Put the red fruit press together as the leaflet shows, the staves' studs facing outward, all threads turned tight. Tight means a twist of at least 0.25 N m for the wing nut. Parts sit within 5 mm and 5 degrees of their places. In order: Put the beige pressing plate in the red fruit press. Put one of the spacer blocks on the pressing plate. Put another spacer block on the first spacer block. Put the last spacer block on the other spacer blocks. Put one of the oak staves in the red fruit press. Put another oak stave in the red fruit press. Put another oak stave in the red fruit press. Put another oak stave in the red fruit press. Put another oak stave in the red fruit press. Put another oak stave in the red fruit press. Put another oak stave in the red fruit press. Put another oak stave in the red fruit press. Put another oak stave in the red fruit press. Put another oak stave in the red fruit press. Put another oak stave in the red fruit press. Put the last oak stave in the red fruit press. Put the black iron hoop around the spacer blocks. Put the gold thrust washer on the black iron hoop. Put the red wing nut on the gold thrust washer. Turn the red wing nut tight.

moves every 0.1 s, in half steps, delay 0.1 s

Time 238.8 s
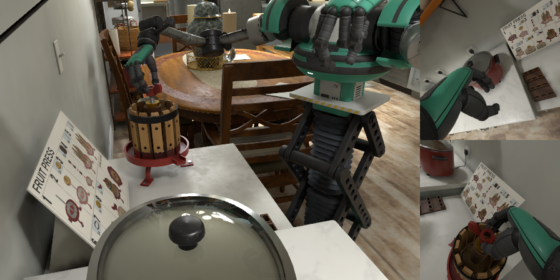C525 R457578516524592470435493424026t515525624i523567625m506566624r490543556l478542551e506563616 L560536399500600500590500544033t515477624i523429626m506429625r490460566l478461559e632550429

R506510503502584499500
R507510500500592500500
R506510499500594500500
R506508499502596499500
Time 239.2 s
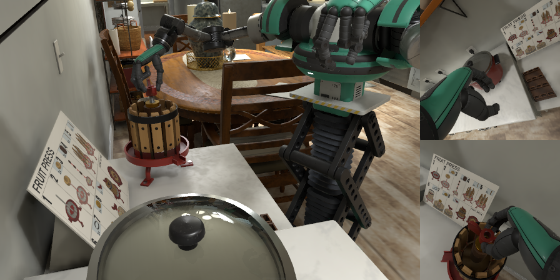C525 R457578516506593463406493466026t515526624i524568625m506566624r490543556l478542551e507561619 L560536399500600500590500544033t515478624i523429626m506429625r490460566l478461559e632550429

R505508497503596501500
R504508495503590501500
R504506495500580500500
R502506496500554500500
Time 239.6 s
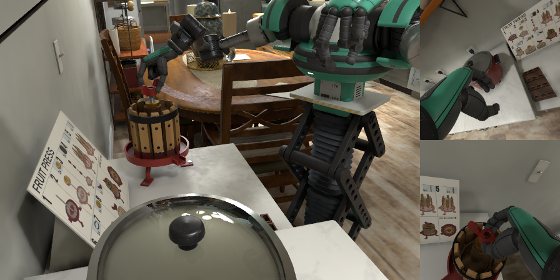C525 R458579516481592467406493533026t515525624i524567625m506566624r490543556l478542551e503568602 L560536399500600500590500544033t515478624i523429626m506429625r490460566l478461559e632550429

R499506498503528501500
R499498498503512501500
R497492499
R497490499
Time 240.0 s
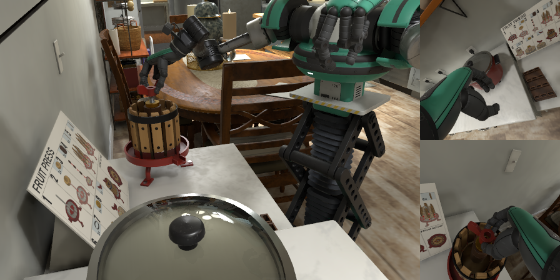C525 R458578516473592473418493557026t514526624i524568625m506566624r490543556l478542551e502570592 L560536399500600500590500544033t515478624i523429626m506429625r490460566l478461559e632550429

R498490501
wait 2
R498494501t502509498i499496499m500496498
R498496501t500500499i500499500m500500501
R498498501t500499500i500501500m500501500
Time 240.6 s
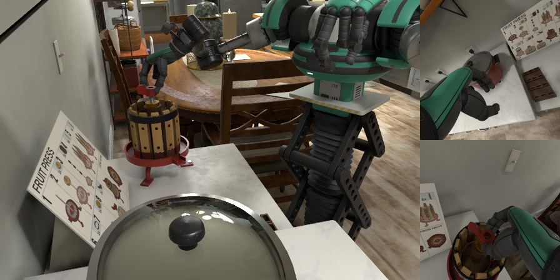C525 R458578516473593473418493557028t513524624i523568626m505566625r490543556l478542551e502570592 L560536399500600500590500544033t515478624i523429626m506429625r490460566l478461559e632550429

R500496500t500499500i500502500m500502500
R500486500t500499500i500503500m500502499e496488500
R500472500t501498500i500503500m500503500e489468502
R500452500t501493500i500508500m500508500r500499504l501498502e481438507
R500436500t501494500m501508501l500499503e478420506
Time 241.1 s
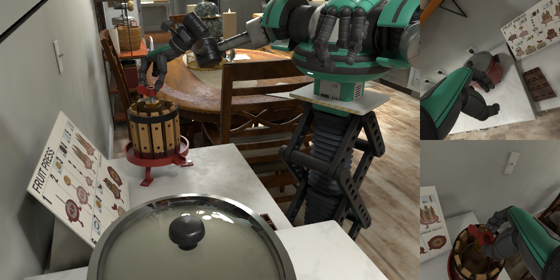C525 R458575516473592473418492557033t513521624i523570626m505569624r490543556l478542551e501567592 L560536399500600500590500544033t515477624i523429626m506429625r490460566l478461559e632550429

R501442502t501496500r500498506l501498506e484432505
R501460502t501499500r500499504l500500504e491454505
R500480500r500500504l500500502e497476502
Rr500500502l500500502
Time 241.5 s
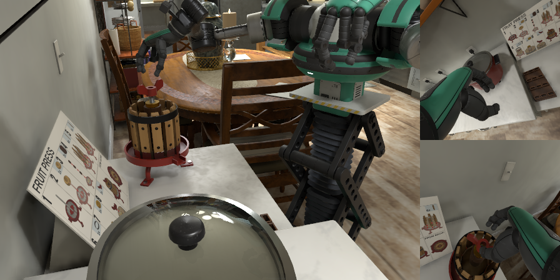C525 R458564516473592473418492557046t515516624i523577626m506577625r490541562l478540556e497553593 L560536399500600500590500544033t515478624i523429626m506429625r490460566l478461559e632550429

Rr500500502
Rr500500502
Rl501500501
Rt516506501i501510500m500505501r500500502
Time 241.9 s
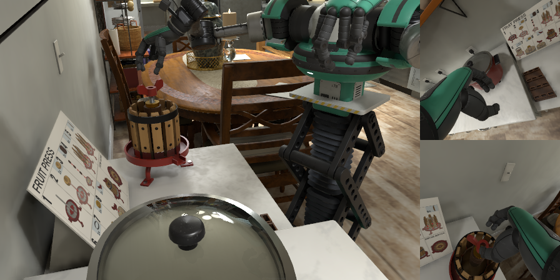C525 R458563516473592473418493557046t515516624i523577626m506577625r490541565l478540558e497552593 L560536399500600500590500544033t515478624i523429626m506429625r490460566l478461559e632550429

Rt542528493i502531495m500517502r500497515l501497506
Rt551550477i503553481m499551495r497522547l497506529
Rt534564460i502548477m498565479r493573548l487539544
Rt503561456i501529481m498550476r493601513l477576523
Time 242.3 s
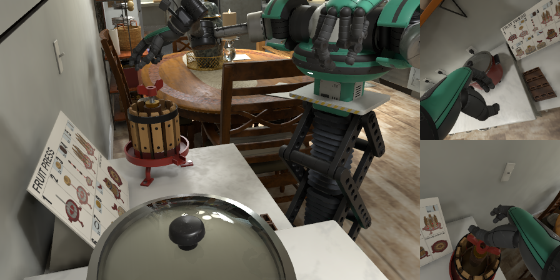C525 R458563516473592473418493557051t566552611i526621615m506615626r489549603l481541580e497553593 L560536399500600500590500544033t515477624i523429626m506429625r490460566l478461559e632550429

Rt486540471i500511491r496574488l484570499
Rt487517488i500506493m500505496l493535489
Rt496501501i496493507m500492507r500508493l498511492
Rt497487509i491464524m499454521r501482511l500496502
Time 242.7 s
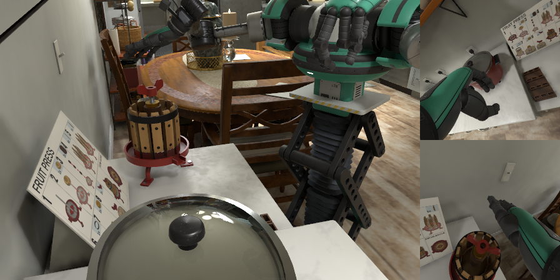C525 R458563516473592473418493557028t559602574i526641600m504650606r483639604l458614593e497553593 L560536399500600500590500544033t515478624i523429626m506429625r490460566l478461559e632550429

Rt489473513i491431528m500410502r504429513l508461512
Rt477461508i495426515m502412467r507405479l518429492
Rt467456496i499445501m502447454r506429452l517436466
Rt477469494i501474496r503474454l504466458
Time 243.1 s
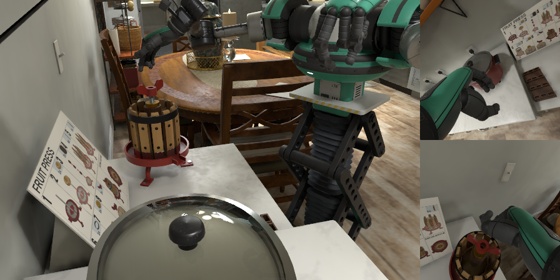C525 R458563516473592473418493557000t541569588i516566628m505551597r488550600l473556595e497553593 L560536399500600500590500544033t515478624i523429626m506429625r490460566l478461559e632550429

Rt488484495r501497480l505493475
Rt495496498i501496499m500499494r500500493l503500492
R499500503502500499500t498498499m500500495l502500497
R498502508508494493500i500499500
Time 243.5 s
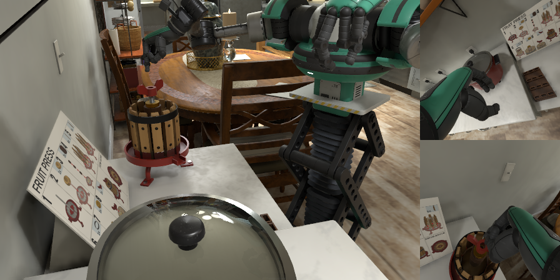C525 R458563516473592473418492557000t524545581i517549625m506544577r490540567l477538561e497553593 L560536399500600500590500544033t515478624i523429626m506429625r490460566l478461559e632550429

R495506515514488485500t499499499
R490510527525478476500t498500500
R487516533536470470500t498500500
R488524530534472475500t499500500
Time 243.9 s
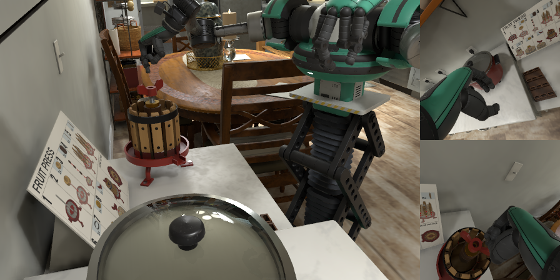C525 R457565521488598485411496546000t522544580i517548625m506544575r490540566l478538559e497551594 L560536399500600500590500544033t515478624i523429626m506429625r490460566l478461559e632550429

R492532521525480483500
R497538511514490492500
R503540505e503506512
R517526502e502500511
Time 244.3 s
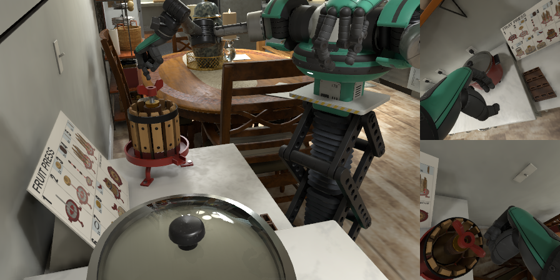C525 R456573525500600500406500534000t521544580i517548625m506544575r490540566l478538559e497551595 L560536399500600500590500544033t515477624i523429626m506429625r490460566l478461559e632550429

R535506496e501496509
R548500483e498488497
R551500465e494474478
R539500447e493474460
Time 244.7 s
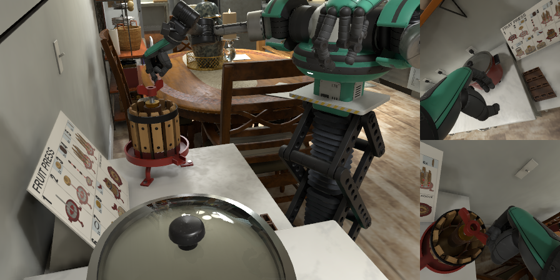C525 R463575523500600500406500534000t521544580i517550625m506544575r490540566l478538559e497550596 L560536399500600500590500544033t515478624i523429626m506429625r490460566l478461559e632550429

R518502436e494478446
R490502436i500497499e495470445
R469500444e498474450
R450500462i500497499e500488461
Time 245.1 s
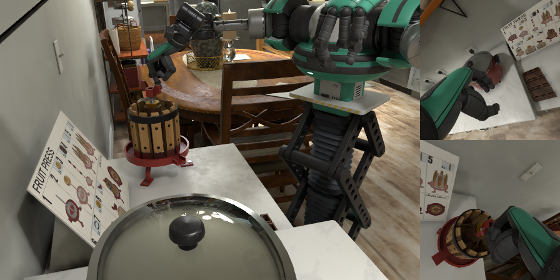C525 R465576510500600500406500534000t521544580i517549625m506544575r490540566l478538559e496544586 L560536399500600500590500544033t515477624i523429626m506429625r490460566l478461559e632550429

R437500484e500492477
R435504512
R443502533
R461502553i499503501
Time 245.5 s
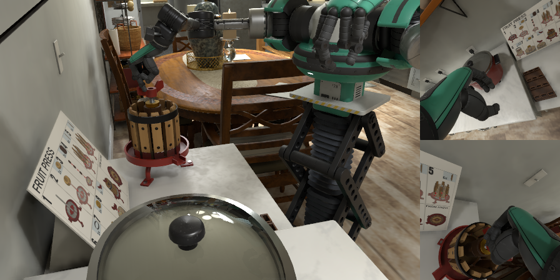C525 R453576508501600501406500534000t521544580i518545624m506544575r490540566l478538559e496542581 L560536398500600500590500544033t515478624i523429626m506429625r490460566l478461559e632550429

R482502564
R508500565i499503501
R532500558i499503501
R551500540i499503501
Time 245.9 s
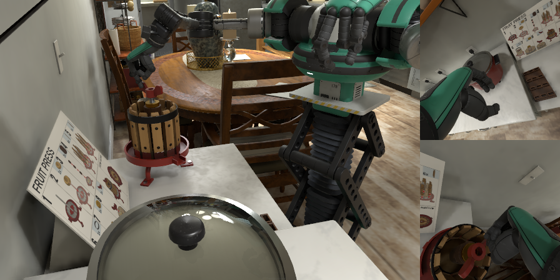C525 R451576521500600500406500534000t521544580i517547624m506544575r490540566l478538559e496543592 L560536399500600500590500544033t515478624i523429626m506429625r490460566l478461559e632550429

R564500518
R565502492e500496500
R558502468
R539502447i500498499
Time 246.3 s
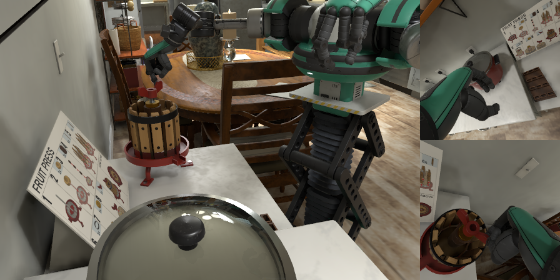C525 R463577523499600500406499534000t521544580i517551625m506544575r490540566l478538559e497544599 L560536399500600500590500544033t515478624i523429626m506429625r490460566l478461559e632550429

R518502436i500497499e493490437
R492500435e496480438
R470500441i501494498e498482445
R450502462i500497499
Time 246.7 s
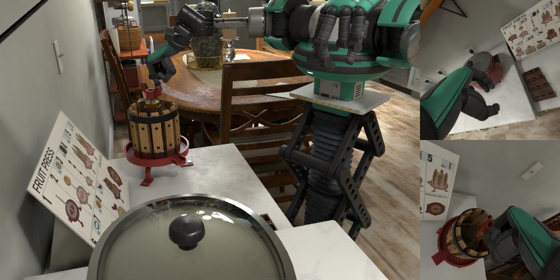C525 R465577510500600500406500534000t521544580i517549625m506544575r490540566l478538559e496541587 L560536399500600500590500544033t515477624i523429626m506429625r490460566l478461559e632550429

R437502484i500498499
R435500508
R442502532i500500501
R460504554
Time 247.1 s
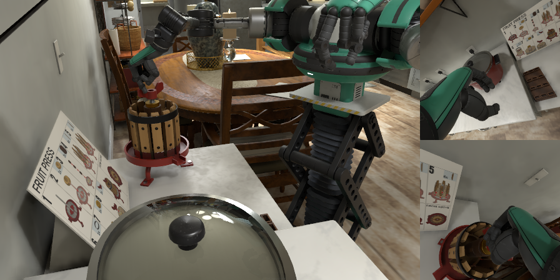C525 R453577508501600500406500534000t521544580i518543623m506544575r490540566l478538559e496540581 L560536398500600500590500544033t515477624i523429626m506429625r490460566l478461559e632550429

R480502565
R508500565i499503501
R532500558e508498565
R552502541i499504501
